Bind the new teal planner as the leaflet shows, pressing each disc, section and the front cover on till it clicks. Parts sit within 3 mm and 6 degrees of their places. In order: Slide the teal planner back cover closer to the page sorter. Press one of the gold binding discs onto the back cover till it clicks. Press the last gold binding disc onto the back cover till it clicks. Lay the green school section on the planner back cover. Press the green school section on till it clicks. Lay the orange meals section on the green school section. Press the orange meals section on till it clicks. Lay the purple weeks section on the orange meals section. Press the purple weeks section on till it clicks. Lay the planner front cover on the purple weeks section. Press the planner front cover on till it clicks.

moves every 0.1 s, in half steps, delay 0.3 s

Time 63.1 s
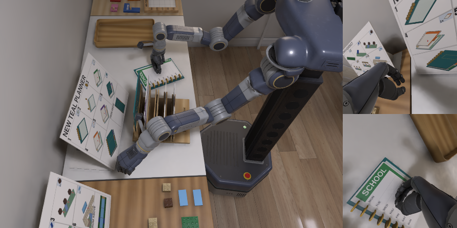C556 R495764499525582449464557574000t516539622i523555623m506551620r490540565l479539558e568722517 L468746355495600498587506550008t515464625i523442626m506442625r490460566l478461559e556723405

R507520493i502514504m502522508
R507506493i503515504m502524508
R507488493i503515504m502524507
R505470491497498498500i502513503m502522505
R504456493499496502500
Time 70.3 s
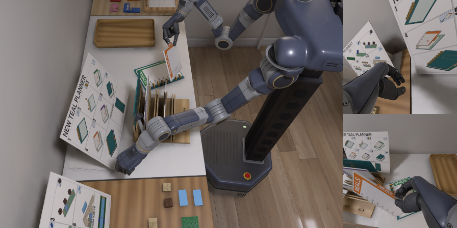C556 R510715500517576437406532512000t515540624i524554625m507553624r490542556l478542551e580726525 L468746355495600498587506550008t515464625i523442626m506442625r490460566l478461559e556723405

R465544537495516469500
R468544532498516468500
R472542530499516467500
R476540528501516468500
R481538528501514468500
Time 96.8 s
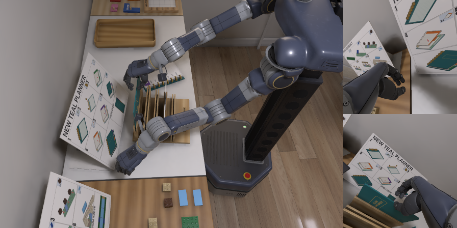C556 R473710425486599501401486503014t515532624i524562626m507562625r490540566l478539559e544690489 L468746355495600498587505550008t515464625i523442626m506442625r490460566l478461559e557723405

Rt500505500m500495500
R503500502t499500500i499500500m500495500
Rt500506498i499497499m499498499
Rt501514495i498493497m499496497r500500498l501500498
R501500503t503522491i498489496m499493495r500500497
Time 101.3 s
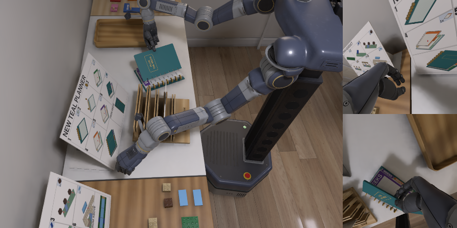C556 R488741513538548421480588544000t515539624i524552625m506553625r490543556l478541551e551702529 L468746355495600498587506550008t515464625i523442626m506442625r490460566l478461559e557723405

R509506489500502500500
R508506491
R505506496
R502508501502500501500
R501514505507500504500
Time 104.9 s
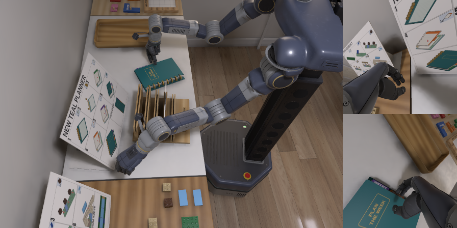C556 R487759513519588457467547582032t515523625i524570625m506571625r490540566l478539559e564717524 L468746355495600498587506550008t515464625i523442626m506442625r490460566l478461559e556723405

R507500493
hold
R504498498
R500496504
R496494510
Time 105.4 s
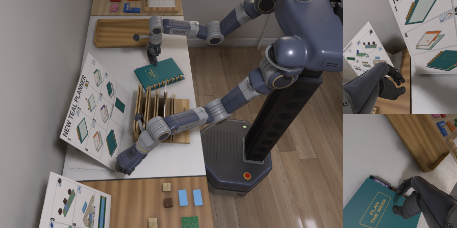C556 R488760512519588457467547582033t515523625i524570625m506571625r490540566l478539559e564718523 L468746355495600498587506550008t515464625i523442626m506442625r490460566l478461559e556723405

hold
hold
hold
R508484495496494500500t500507499i500496500m500496500
R514472485489488498500
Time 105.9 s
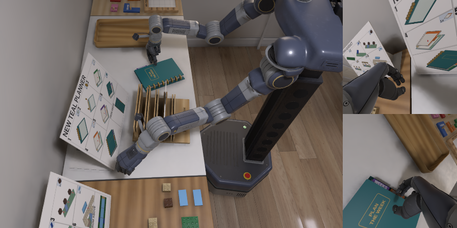C556 R488759512519588457467547582032t515523625i524570625m506571625r490540566l478539559e564717523 L468746355495600498587506550008t515464625i523442626m506442625r490460566l478461559e556723405

R520478468486490496500i500496500m500496500
R526492453485496493500t500504500i500496500m500496500
R528502447489498495500i500496500m500496500
R526510453492500498500t501500500i500498500m500498500
R520518468495500497500t501504499i499497499m500498499r500500499
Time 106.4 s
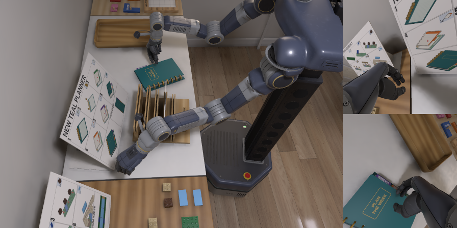C556 R490755510522586454463551578023t515528624i524567625m506567625r490540566l478539559e564718523 L468746355495600498587506550008t515464625i523442626m506442625r490460566l478461559e556723405

R511522481t500501500i500498500m500498500r500500501
R505522491t500506498i499497499m500497499r500500499
R504520498t501513496i499494498m500494498r500500497l501500497
R504524498t502518493i499491497m500494497
R505526496t501513495i499494498m500497499r500500497
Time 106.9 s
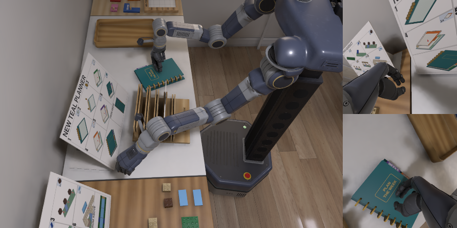C556 R496759498526581447464559573014t515533624i523561625m506562625r490540566l478539559e567721520 L468746355495600498587506550008t515464625i523442626m506442625r490460566l478461559e556723405

R508522495t500505499i500497500m500502502r500500497l501500498
Rt498487505i501507503m501512506r500500502l500500503
R509518494t499488504m501515507r500499503
Ri501509503m501518508r500500502
R509516494i502510503m501520508r500500502
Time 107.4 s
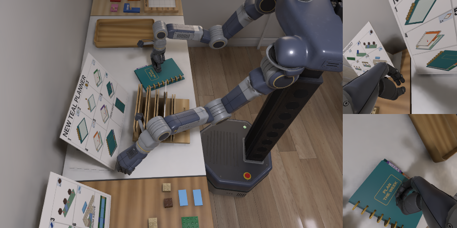C556 R495761498525582448464557573000t516544620i522554623m506550619r490540562l479539556e568721519 L468746355495600498587506550008t515464625i523442626m506442625r490460566l478461559e556723405

R509502494i502511503m501522508
R509486494t500496500i502515503m501526508
R507468497t500488500i501523501m501534504
R505448503t500480500i501530498m500539499e487488511
R509430508t500475500i499522499m500539493
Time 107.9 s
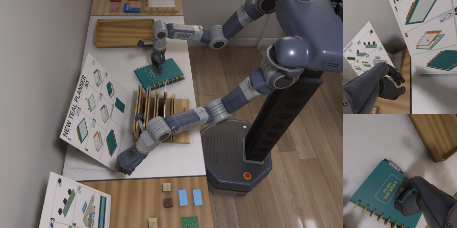C556 R496760497525582448464558573009t515533624i523558624m506556623r490540565l479539559e568721519 L468746355495600498587506550008t515464625i523442626m506442625r490460566l478461559e556723405

R515422514t500474500i499518500m500517497
R515432514t500477500i499513501m500508500
R512446512t500483498i500509500m500499502e486482527
R513454510500498500500i500506498e484468568
R513454513t500496499e484452591
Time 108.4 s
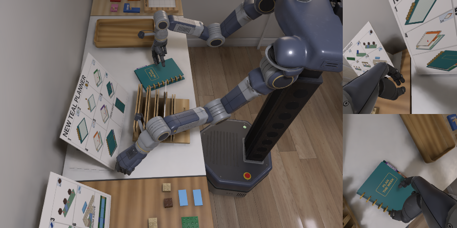C556 R498745498526581447464558573081t515505625i524594625m507608623r490540566l479539559e565719521 L468746355495600498587506550008t515464625i523442626m506442625r490460566l478461559e556723405

R517444518e483434600
R521432520e483422597
R520436517498500499500e486428576
R516450512e491444549
R509472505e496468526
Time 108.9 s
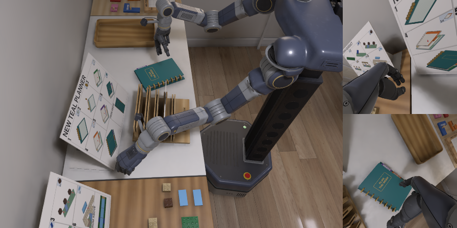C556 R501731501526582448463558573096t515488623i523601626m507607625r490540566l479539559e561708539 L468746355495600498587506550008t515464625i523442626m506442625r490460566l478461559e556723405

R503490502
hold
hold
hold
hold
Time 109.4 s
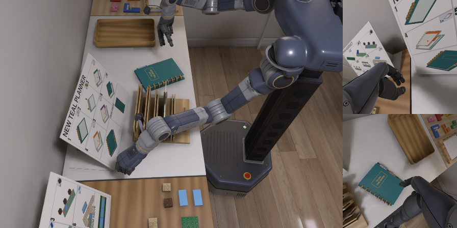C556 R504721504526581448464558573096t515488623i523601626m507607625r490540566l479539559e559696551 L468746355495600498587506550008t515464625i523442626m506442625r490460566l478461559e556723405

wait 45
Lt500501500i500499500m500499500
Lt500510500i500491500m500491500
Lt500518500i500482500m500483500
Lt500524499i500477500m500476500
Lt500526499i500474500m500474500
Lt500527500i500474500m500474500
Lt501522499i500481499m500477500
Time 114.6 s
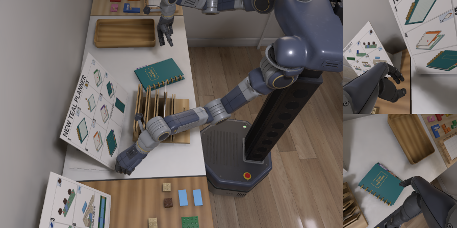C556 R504721504526581447464559572096t515488623i523601626m507607625r490540566l479539559e559696551 L468746355495600498587506550025t515473625i523433626m506433625r490460566l478461559e556723405

Lt501514498i500490499
Li500494498
hold
hold
hold
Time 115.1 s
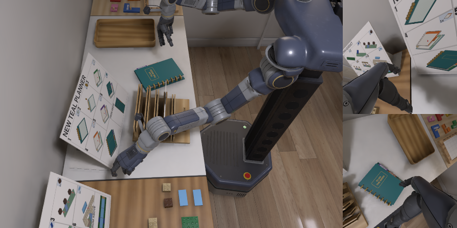C556 R504721504526581447464559572096t515488623i523601626m507607625r490540566l479539559e559696551 L468746355495600498587506550096t515510624i524398625m506395626r490460566l478461559e556723405

hold
hold
hold
hold
hold
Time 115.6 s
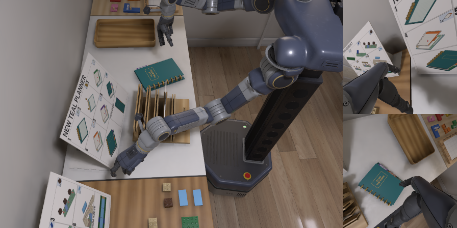C556 R504721504526581447464559572096t515488623i523601626m507607625r490540566l479539559e559696551 L468746355495600498587506550096t515512623i523398626m506393625r490460566l478461559e556723405

hold
hold
hold
hold
hold
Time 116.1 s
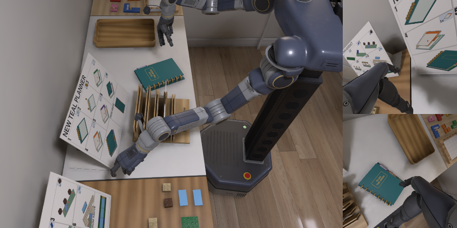C556 R504721504526581447464559572096t515488623i523601626m507607625r490540566l479539559e559696551 L468746355495600498587506550096t515512623i523398626m506393625r490460566l478461559e556723405

done
